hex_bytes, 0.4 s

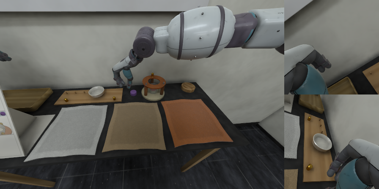R -97 316 435, 2 100 3, -89 0 45, 26, tips 22 35 154, 30 82 155, 6 81 155. L -597 155 347, 0 100 0, 9 0 -100, 119, tips 21 13 152, 30 -130 154, 6 -130 154. Base. Head -5 42. Camera 415, 0 67 74, 100 0 0

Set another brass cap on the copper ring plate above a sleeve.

A1F9759227F885E86CC8B800800800800800800800800800800800800800800800000800800800800800800800800800800800800800800
